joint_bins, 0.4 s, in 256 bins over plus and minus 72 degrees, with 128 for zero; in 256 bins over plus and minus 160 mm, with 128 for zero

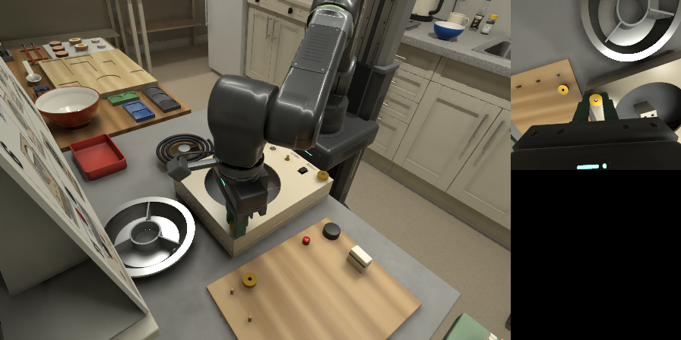R joints -30 48 60 0 72 46, 625 250 935, 0 0 -100, -27 -96 0, 22. Torso joints 415. Base. Camera 841 507 1345, -53 -55 -65, -76 65 8

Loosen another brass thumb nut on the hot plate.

128 128 128 128 128 40 0 128 128 128 128
